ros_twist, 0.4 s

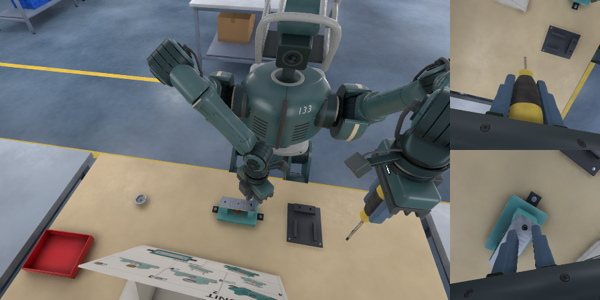R 329 -57 99, 0 0 -100, 72 70 0, 20. L 480 159 380, -1 0 -100, -100 -5 1, 29. Base. Camera 758 -59 790, -66 -13 -74, -18 98 -1

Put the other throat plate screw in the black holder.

right_twist: {linear: {x: -0.002, y: 0.001, z: -0.013}, angular: {x: -0.01, y: -0.01, z: 0.01}}
right_gripper: {position: 0.016}
left_twist: {linear: {x: 0.000, y: 0.000, z: 0.000}, angular: {x: 0.00, y: 0.00, z: 0.00}}
left_gripper: {position: 0.000}
cmd_vel: {linear: {x: 0.000, y: 0.000}, angular: {z: 0.000}}
